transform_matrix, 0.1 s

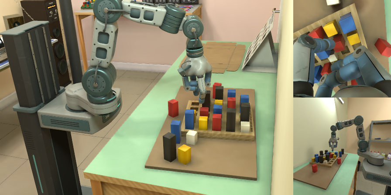R 553 14 999, 7 4 -100, -48 88 0, 46, tips 0 -33 157, -16 0 128, 0 33 158, 22 0 96. Base. Camera 803 -1114 1536, -34 84 -42, 94 35 -7
matrix: -0.876 -0.478 0.068 0.553 -0.476 0.879 0.038 0.014 -0.078 0.001 -0.997 0.999; gripper: 0.046; thumb: 0.000 -0.033 0.157; index: -0.016 0.000 0.128; middle: 0.000 0.033 0.158; ring: 0.022 0.000 0.096
base: 0.000 0.000 0.000

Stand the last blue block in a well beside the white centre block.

matrix: -0.943 -0.331 0.037 0.530 -0.331 0.944 0.019 -0.032 -0.042 0.006 -0.999 0.989; gripper: 0.047; index: -0.019 0.000 0.125; ring: 0.023 0.000 0.099
